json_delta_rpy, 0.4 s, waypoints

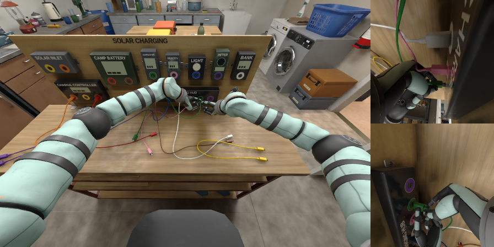R 616 -89 89, 71 69 -13, 0 -18 -98, 5, tips 13 27 105, 13 52 106, 5 36 62. L 642 -73 89, 56 -81 -19, 47 12 87, 0, tips 7 -34 103, 14 -51 105, 6 -37 53. Base. Head 0 42. Camera 141 -1 504, 65 0 -76, 0 -100 0

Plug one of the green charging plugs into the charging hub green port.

{"right": {"position": {"x": 4.2, "y": 8.8, "z": -1.7}, "rotation": {"roll": 0.0, "pitch": 0.0, "yaw": -0.1}, "grip": 0.00, "thumb": {"thumb_x": -0.5, "thumb_y": 7.4, "thumb_z": 0.1}, "index": {"index_x": 1.2, "index_y": -9.9, "index_z": 0.3}}, "left": {"position": {"x": 2.3, "y": -0.4, "z": 0.4}, "rotation": {"roll": 0.0, "pitch": -0.1, "yaw": -0.1}, "thumb": {"thumb_x": 8.3, "thumb_y": -22.5, "thumb_z": -10.5}, "index": {"index_x": 3.2, "index_y": 23.8, "index_z": -11.3}, "middle": {"middle_x": 0.0, "middle_y": -0.8, "middle_z": -0.8}}}
